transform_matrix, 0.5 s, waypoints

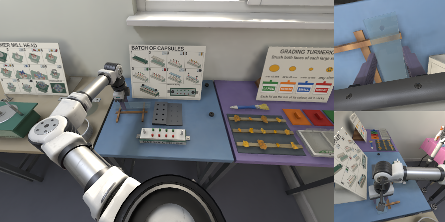R 785 270 25, 0 -1 -100, 100 8 0, 48. Base. Camera 248 4 605, 65 3 -76, 5 -100 0
matrix: -0.078 0.997 0.004 0.785 0.997 0.078 -0.005 0.270 -0.006 0.003 -1.000 0.025; gripper: 0.048
base: 0.000 0.000 0.000

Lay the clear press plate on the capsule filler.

matrix: -0.078 0.997 0.004 0.784 0.997 0.078 -0.005 0.269 -0.005 0.004 -1.000 0.045; gripper: 0.033
